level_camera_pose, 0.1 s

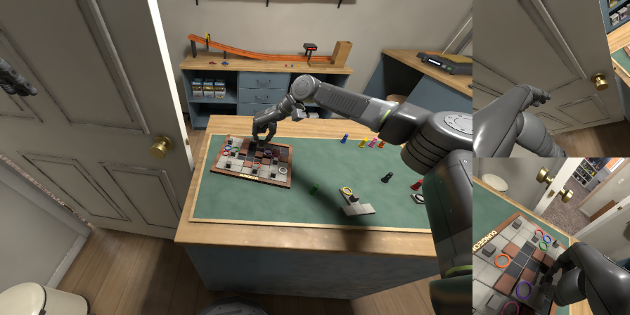R 98 403 498, 0 100 0, -97 0 26, 3, tips 15 35 124, 16 59 125, 7 45 63, -10 42 56, -22 42 51. L -372 140 257, 0 100 0, 14 0 -99, 96, tips 15 12 123, 21 -106 124, 4 -106 125, -13 -107 122, -28 -104 102. Base. Camera 1330, 1 70 71, 100 -1 0
R525601375500600500403500526003t500500500i500500500m500500500r500500500l500500500 L407535314500600500514500401096t500500500i500500500m500500500r500500500l500500500 B500500500

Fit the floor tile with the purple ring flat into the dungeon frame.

R525601375500600500403499526000t501512496i502488496m500499501
